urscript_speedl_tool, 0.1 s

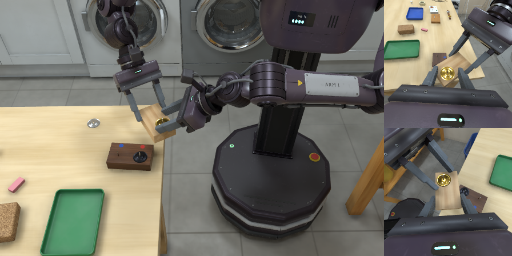R -113 689 673, 32 75 -57, -87 0 -49, 59. L -75 671 629, -78 61 16, 20 -1 98, 50. Camera 812, -1 75 67, 100 1 0

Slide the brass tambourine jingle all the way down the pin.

speedl(in_tool([0.003, 0.021, 0.005, -0.02, -0.01, 0.04]), a=5) # right
rq_move(149) # right
speedl(in_tool([0.033, 0.005, -0.109, 0.00, 0.00, 0.00]), a=5) # left
rq_move(140) # left
